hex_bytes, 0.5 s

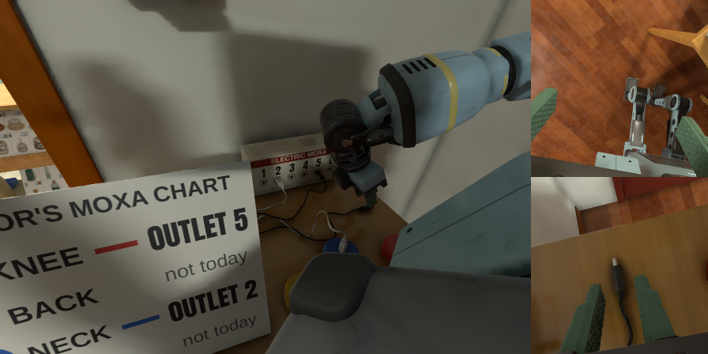R 227 337 397, 47 87 15, 32 0 -95, 29. L -361 33 -190, 0 100 0, 58 0 81, 110. Base. Head -54 36. Camera 1187, 0 58 81, 100 0 0

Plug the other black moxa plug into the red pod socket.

7B17DE9817F580281ABD9800800800800800800000800800800800800
